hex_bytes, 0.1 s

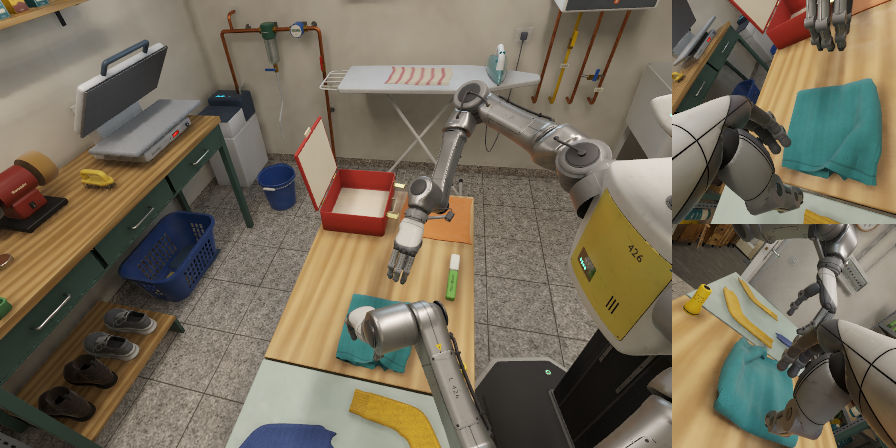R 109 802 654, -26 93 -25, -36 -33 -87, 51, tips 13 18 134, 25 84 135, 7 85 135, -11 86 132. L 3 783 433, -2 100 -7, 40 -6 -91, 51, tips 13 -17 134, 25 -84 135, 7 -84 135, -11 -85 131. Base. Camera 934, -7 67 74, 99 10 0

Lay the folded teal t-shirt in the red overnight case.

80580881880080080082080080080080080080080080080080080080081F7607FC7E57F186680F800800800800800800800800800800800800800800800
